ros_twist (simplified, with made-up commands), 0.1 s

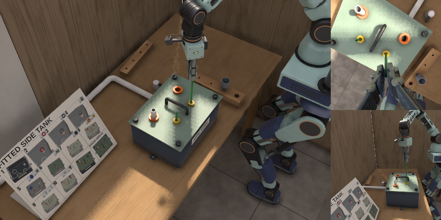R 369 373 318, -3 -2 -100, 72 -70 -1, 7. Base. Camera -113 1239 1324, 36 -52 -78, -82 -57 -1

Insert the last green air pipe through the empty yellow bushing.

twist: {linear: {x: 0.002, y: 0.001, z: -0.023}, angular: {x: 0.00, y: 0.00, z: 0.00}}
gripper: {position: 0.000}
cmd_vel: {linear: {x: 0.000, y: 0.000}, angular: {z: 0.00}}
